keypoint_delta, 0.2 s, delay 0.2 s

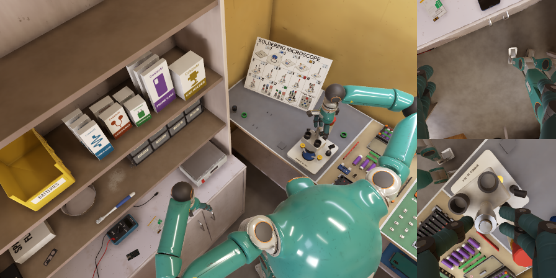R 397 1120 753, -2 100 -1, -7 1 100, 31, tips 0 -25 146, 12 23 147, -12 24 147. L -168 1146 387, 0 100 0, 94 0 33, 126, tips 0 75 145, 12 -74 147, -12 -74 147. Base. Camera 1350, -8 84 54, 100 9 0

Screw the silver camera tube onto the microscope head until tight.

R499501499501501509504501491t500505500i500495500m500495500
